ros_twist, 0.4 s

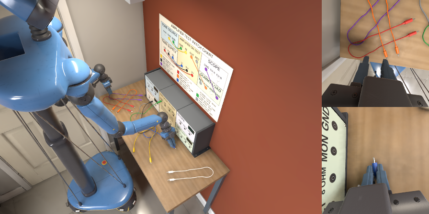R 515 -322 18, 8 -49 -87, -99 -16 0, 11. L 315 258 151, 14 0 -99, -1 -100 0, 30. Base. Camera 19 -981 1318, 35 57 -74, 85 -52 0

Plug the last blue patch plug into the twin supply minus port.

right_twist: {linear: {x: -0.001, y: 0.014, z: 0.177}, angular: {x: -0.01, y: 0.01, z: 0.19}}
right_gripper: {position: 0.000}
left_twist: {linear: {x: 0.000, y: 0.000, z: 0.000}, angular: {x: 0.00, y: 0.00, z: 0.00}}
left_gripper: {position: 0.030}
cmd_vel: {linear: {x: 0.000, y: 0.000}, angular: {z: 0.000}}
